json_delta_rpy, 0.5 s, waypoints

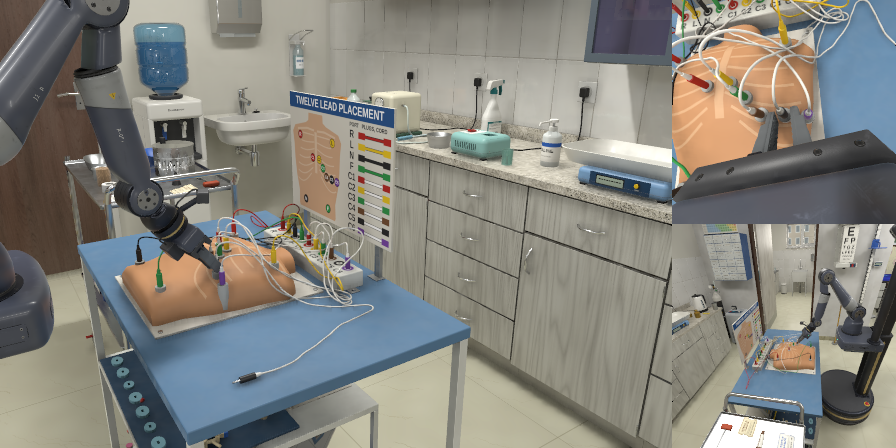R 488 76 103, 61 11 -79, 18 -98 0, 20. Base. Camera 110 -986 563, 51 80 -32, 84 -54 -1

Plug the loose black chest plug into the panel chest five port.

{"arm": {"position": {"x": -4.5, "y": -2.6, "z": 15.1}, "rotation": {"roll": -0.4, "pitch": 1.0, "yaw": 0.2}, "grip": 0.19}, "base": {"forward": 0.0, "left": 0.2, "turn_left": 0.0}}
